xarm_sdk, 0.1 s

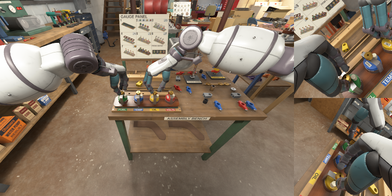R 687 -43 116, 0 6 -100, -7 100 6, 19, tips 21 38 153, 34 78 155, 9 78 155. L 686 132 114, 5 -2 -100, -95 32 -5, 19, tips 21 -38 153, 33 -78 154, 9 -78 155. Base. Head 0 43. Camera 261 0 449, 73 0 -68, 0 -100 0
right.set_servo_cartesian([687.4, -43.1, 116.1, 176.8, 0.3, -175.9])
right.set_gripper_position(136)
right.move_thumb(21.2, 38.2, 153.3)
right.move_index(33.6, 77.8, 154.6)
right.move_middle(9.3, 77.5, 154.8)
left.set_servo_cartesian([685.7, 132.3, 114.2, -177.1, -0.1, -108.6])
left.set_gripper_position(139)
left.move_thumb(21.3, -37.8, 153.3)
left.move_index(33.3, -77.5, 154.4)
left.move_middle(9.4, -77.7, 154.9)
base.move(0.0, 0.0, 0.0)
head.move(0.1, 43.0)

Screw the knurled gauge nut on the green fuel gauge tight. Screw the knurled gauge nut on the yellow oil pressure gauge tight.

right.set_servo_cartesian([689.0, -42.2, 114.1, 176.8, 0.3, -150.9])
right.set_gripper_position(135)
right.move_thumb(21.4, 38.3, 153.3)
left.set_servo_cartesian([685.7, 130.9, 113.2, -177.1, 0.4, -83.6])
left.set_gripper_position(140)
left.move_thumb(21.3, -38.0, 153.3)
left.move_index(33.3, -77.4, 154.4)
left.move_middle(9.4, -77.6, 154.9)
base.move(0.1, 0.1, 0.0)
